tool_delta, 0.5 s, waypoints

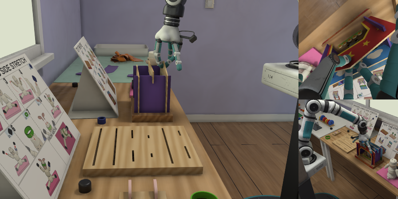R 64 209 1134, -13 99 -1, -99 -13 -8, 3, tips 0 -3 144, 112 -36 129, 7 11 146, -6 11 146, -112 -36 129. Base. Camera 399, 1 30 96, 100 -2 0

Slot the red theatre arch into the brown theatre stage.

R500500500500500500519t500489500i500500500m506508500r494507500l500500500 B500500500
